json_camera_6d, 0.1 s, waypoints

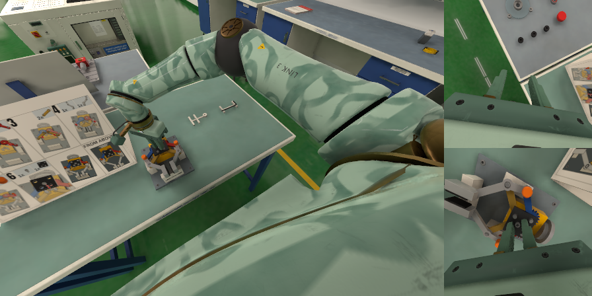R -235 -10 545, 1 55 84, -95 -25 18, 16. L -622 328 138, -45 45 77, 11 -83 54, 44. Base. Camera 527, 0 -55 -83
{"right": {"position": [-0.235, -0.010, 0.545], "rotation": [-0.304, 0.799, -0.519, -0.953, -0.248, 0.176], "gripper": 0.016}, "left": {"position": [-0.622, 0.328, 0.138], "rotation": [-0.884, -0.331, -0.330, 0.108, -0.832, 0.545], "gripper": 0.044}, "base": [0.000, 0.000, 0.000]}

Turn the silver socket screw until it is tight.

{"right": {"position": [-0.235, -0.010, 0.545], "rotation": [0.188, 0.819, -0.543, -0.982, 0.162, -0.095], "gripper": 0.016}, "left": {"position": [-0.622, 0.328, 0.138], "rotation": [-0.884, -0.334, -0.326, 0.112, -0.830, 0.546], "gripper": 0.044}, "base": [0.000, 0.000, 0.001]}
